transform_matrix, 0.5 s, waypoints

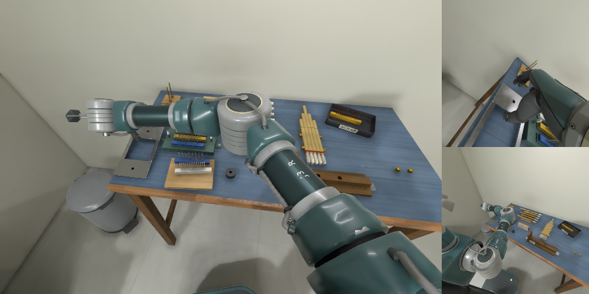R 644 192 49, 18 -5 -98, 97 -17 19, 73, tips 15 3 124, 24 90 125, 6 93 125, -10 40 66, -22 39 59. Base. Head -8 50. Camera 130 -11 519, 63 -9 -77, -14 -99 0
matrix: 0.173 0.968 0.182 0.644 0.985 -0.168 -0.045 0.192 -0.013 0.188 -0.982 0.049; gripper: 0.073; thumb: 0.015 0.003 0.124; index: 0.024 0.090 0.125; middle: 0.006 0.093 0.125; ring: -0.010 0.040 0.066; little: -0.022 0.039 0.059
base: 0.000 0.000 0.000
head: -0.141 0.874

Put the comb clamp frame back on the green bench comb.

matrix: 0.173 0.967 0.184 0.646 0.985 -0.168 -0.046 0.192 -0.013 0.189 -0.982 0.029; gripper: 0.070; thumb: 0.015 0.004 0.124; index: 0.024 0.089 0.125; middle: 0.006 0.089 0.125; little: -0.021 0.039 0.059
